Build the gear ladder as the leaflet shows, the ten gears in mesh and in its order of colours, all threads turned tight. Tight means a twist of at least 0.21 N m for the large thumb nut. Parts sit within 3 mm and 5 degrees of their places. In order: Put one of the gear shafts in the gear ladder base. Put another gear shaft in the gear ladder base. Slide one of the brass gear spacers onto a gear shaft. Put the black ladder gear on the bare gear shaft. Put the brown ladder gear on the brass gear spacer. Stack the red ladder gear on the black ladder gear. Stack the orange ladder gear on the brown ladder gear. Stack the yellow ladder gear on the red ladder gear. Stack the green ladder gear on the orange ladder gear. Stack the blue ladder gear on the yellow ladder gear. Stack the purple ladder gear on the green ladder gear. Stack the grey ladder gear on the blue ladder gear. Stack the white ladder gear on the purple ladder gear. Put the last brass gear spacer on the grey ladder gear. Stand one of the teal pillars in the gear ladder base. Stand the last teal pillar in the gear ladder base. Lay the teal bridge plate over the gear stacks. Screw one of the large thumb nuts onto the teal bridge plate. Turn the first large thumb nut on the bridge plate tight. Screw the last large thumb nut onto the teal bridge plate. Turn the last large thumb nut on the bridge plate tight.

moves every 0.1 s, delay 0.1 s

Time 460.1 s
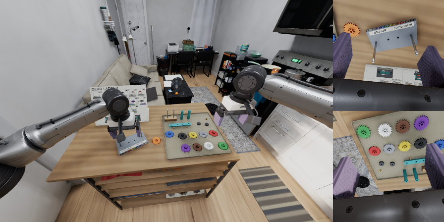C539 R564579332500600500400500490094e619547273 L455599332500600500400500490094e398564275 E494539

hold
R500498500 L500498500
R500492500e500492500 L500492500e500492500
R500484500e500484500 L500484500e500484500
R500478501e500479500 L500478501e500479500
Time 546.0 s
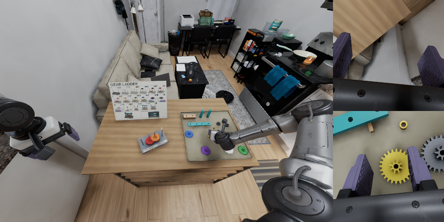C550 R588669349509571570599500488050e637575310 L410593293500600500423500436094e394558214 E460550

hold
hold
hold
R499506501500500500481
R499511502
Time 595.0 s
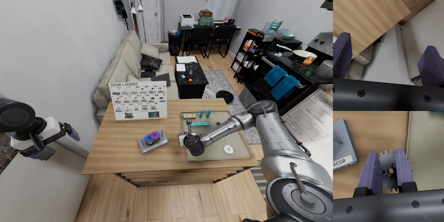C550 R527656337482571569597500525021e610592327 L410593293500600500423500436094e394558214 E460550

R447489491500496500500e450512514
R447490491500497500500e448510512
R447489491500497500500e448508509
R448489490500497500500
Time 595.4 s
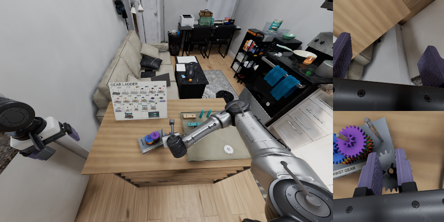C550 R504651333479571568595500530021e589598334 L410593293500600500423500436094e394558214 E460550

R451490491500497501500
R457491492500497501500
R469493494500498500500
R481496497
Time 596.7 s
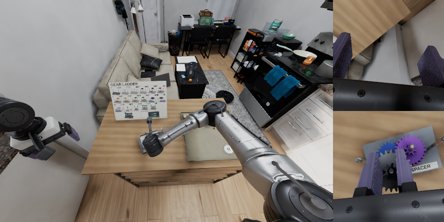C550 R478646333476571566594500534021e563600335 L410593293500600500423500436094e394558214 E460550

R492504515
R497506505
R500507500
R501506500
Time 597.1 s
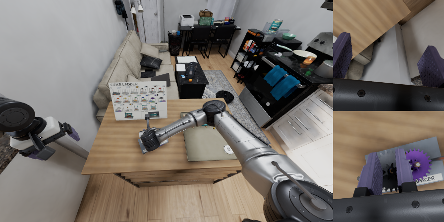C550 R475648339476571566594500534021e562600335 L410593293500600500423500436094e394558214 E460550

R500503500
R500501500
hold
hold
R500507500500501500500
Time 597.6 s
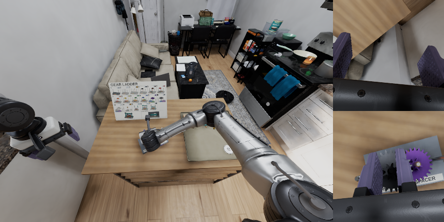C550 R475649339476571567594500534021e562601335 L410593293500600500423500436094e394558214 E460550

R500514500
R500515500
R501512500
R501510500
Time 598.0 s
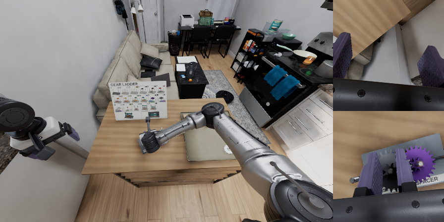C550 R475654339476571567594500533021e561603334 L410593293500600500423500436094e394558214 E460550

R500507500
R500504500
hold
hold
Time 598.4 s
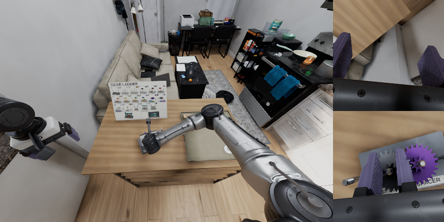C550 R475657339476571567594500533021e561604333 L410593293500600500423500436094e394558214 E460550

hold
R500500500499500500510
hold
hold
hold
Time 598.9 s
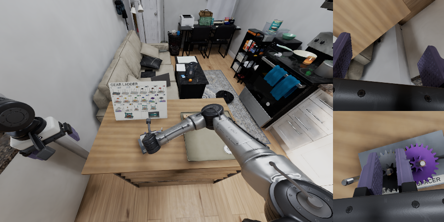C550 R475657339476571566594500533021e561604333 L410593293500600500423500436094e394558214 E460550

hold
hold
R502497497
R505490490
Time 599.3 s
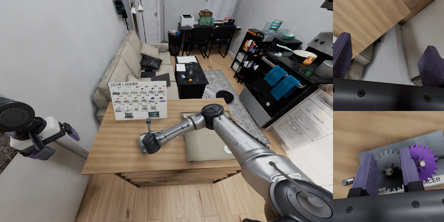C550 R475657339476571566594500533031e561604333 L410593293500600500423500436094e394558214 E460550

R508484484
R509481482
R517484483500501500519
R530491487500502500500e519493503
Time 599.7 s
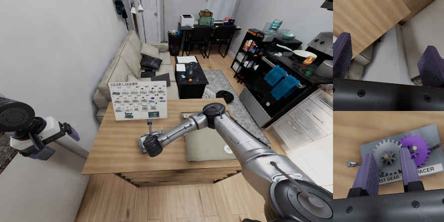C550 R478651333476571566594500534031e563603334 L410593293500600500423500436094e394558214 E460550

R542500493500504499500e531495502
R550506497500505500500
R554510498500505500500
R555510498500504500500
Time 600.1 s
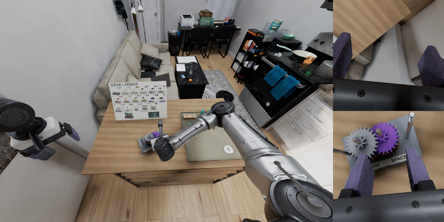C550 R492649329479571567595500530047e576601334 L410593293500600500423500436094e394558214 E460550

R555509499500504500500
R554509499500505499500
R554510498500505499500
R554510498500505500500
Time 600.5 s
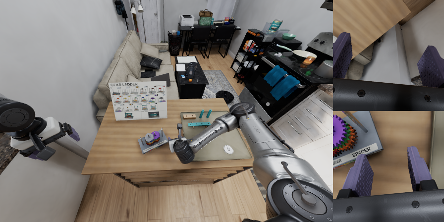C550 R516654328483571568597500523050e597599331 L410593293500600500423500436094e394558214 E460550

R555509499500505500500
R555509499500505500500
R554509498500505500500
R554510498500505500500
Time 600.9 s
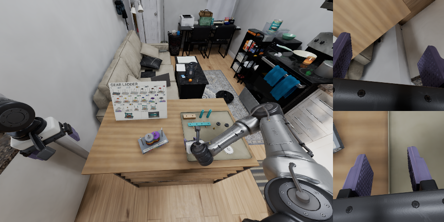C550 R543658327489571569599500515050e617592323 L410593293500600500423500436094e394558214 E460550

R554510498500505500500
R555509499500505499500
R555509499500504499500
R554509498500504500500
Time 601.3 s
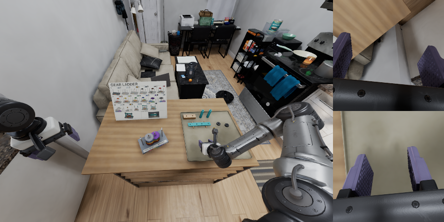C550 R567662326495571570600500508050e633582314 L410593293500600500423500436094e394558214 E460550

R554509498500505500500
R554509498500505500500
R553509499500505500500
R549509499500504500500e512484486
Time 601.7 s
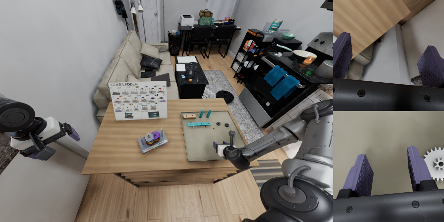C550 R591666325499571570600500501050e641570306 L410593293500600500423500436094e394558214 E460550

R539507499500503500500
R526504499500503500500
R515502499
hold
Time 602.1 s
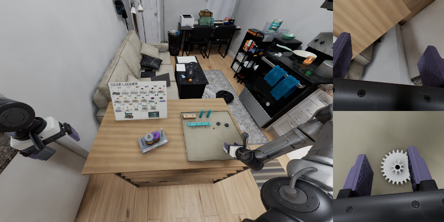C550 R608669325503571570600500496050e645565301 L410593293500600500423500436094e394558214 E460550

hold
hold
hold
R499506501500500500481
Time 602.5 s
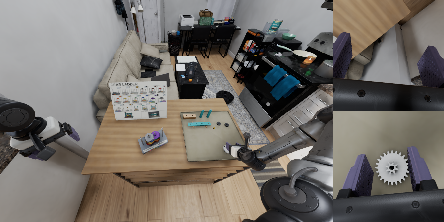C550 R610669325503571570600500495050e645564301 L410593293500600500423500436094e394558214 E460550

R499511502
R499514502
R500515502
R500513501
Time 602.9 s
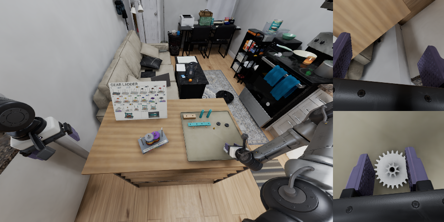C550 R609674325503571570600500495040e644568303 L410593293500600500423500436094e394558214 E460550

R500509500
hold
R500501500
R500500500500500499469
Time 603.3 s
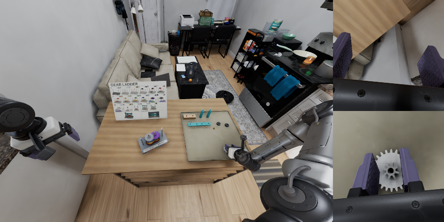C550 R609677325503571570600500495031e642571305 L410593293500600500423500436094e394558214 E460550

hold
hold
hold
hold
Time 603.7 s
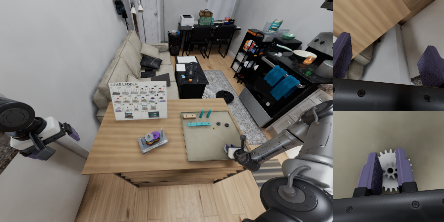C550 R609678325504571570600499495022e642572305 L410593293500600500423500436094e394558214 E460550

hold
R500499500
R499492500
R494485501500499500500
R479483502500498501500
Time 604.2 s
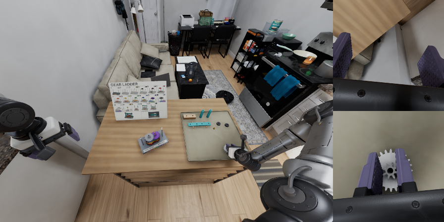C550 R609675325504571570600499495021e642570304 L410593293500600500423500436094e394558214 E460550

R462483502500496501500
R450485503500495500500
R446487503500495500500
R445488503500495500500
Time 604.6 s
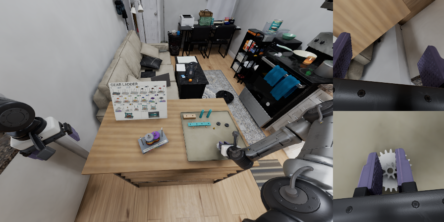C550 R592668327499571570600500501021e642570305 L410593293500600500423500436094e394558214 E460550

R446489503500495500500
R445489503500494500500
R445488503501494500500
R446488503501495500500
